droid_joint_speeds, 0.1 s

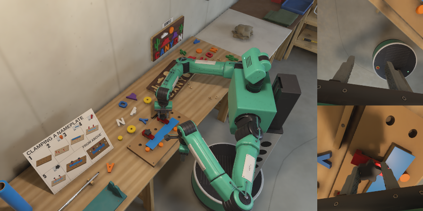R joints 80 15 -77 95 82 -100 163, 551 23 84, -1 1 -100, -99 -11 1, 43. L joints 120 78 -98 129 -72 103 -130, 401 368 218, 1 2 -100, -4 -100 -2, 62. Torso joints 579. Base. Camera 428 1086 1397, 9 -66 -75, -99 -14 0

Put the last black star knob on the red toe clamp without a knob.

[0.00, 0.00, 0.00, 0.00, 0.00, 0.00, 0.00, 0.48, 0.00, 0.00, 0.00, 0.00, 0.00, 0.00, 0.00, 0.43, 0.000, 0.000, 0.000, 0.00]
